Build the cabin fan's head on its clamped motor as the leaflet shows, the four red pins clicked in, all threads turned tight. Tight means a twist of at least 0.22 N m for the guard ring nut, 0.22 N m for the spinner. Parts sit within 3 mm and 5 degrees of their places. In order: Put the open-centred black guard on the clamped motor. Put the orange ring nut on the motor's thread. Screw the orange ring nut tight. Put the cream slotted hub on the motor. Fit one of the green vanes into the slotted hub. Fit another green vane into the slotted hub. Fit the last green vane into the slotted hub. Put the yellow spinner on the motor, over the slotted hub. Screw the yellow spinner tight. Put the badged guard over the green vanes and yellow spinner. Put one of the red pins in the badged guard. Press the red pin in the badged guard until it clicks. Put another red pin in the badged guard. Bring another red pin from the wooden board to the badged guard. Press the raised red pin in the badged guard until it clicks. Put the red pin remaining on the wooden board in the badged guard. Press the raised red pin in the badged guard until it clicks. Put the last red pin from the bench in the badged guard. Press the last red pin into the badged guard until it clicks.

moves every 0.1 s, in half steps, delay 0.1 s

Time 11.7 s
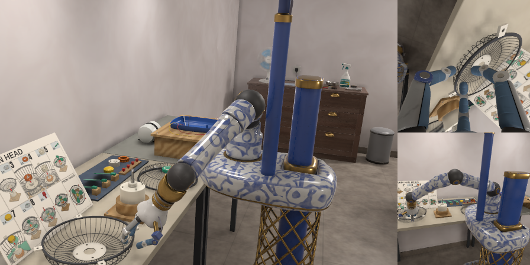C516 R463659505448584513418446520034t500475646i521512646m479512646e545566549

R490518503t500505500i496498500m504498500
Rt500505500i496498500m504498500
Rt500505500i496498500m504498500
Rt500505500i496497500m504497500
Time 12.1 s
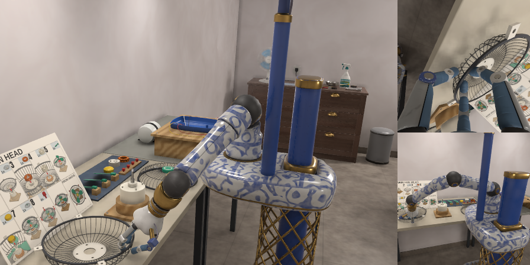C516 R461664506448584512418446520023t500481646i517510646m483510646e543569548

Rt500505500i496497500m504497500
Rt500505500i496497500m504497500
Rt500505500i496498500m504498500
Rt500503500i496498500m504498500
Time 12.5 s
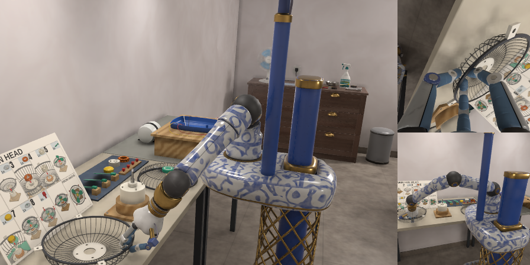C516 R461664506448584512418446520011t500487647i512507647m488507647e543569548

Rt500499500i495498500m505497500
Ri495497500m505497500
R500496500i495497499m505496499
R500480500t500508497i492495495m509494495
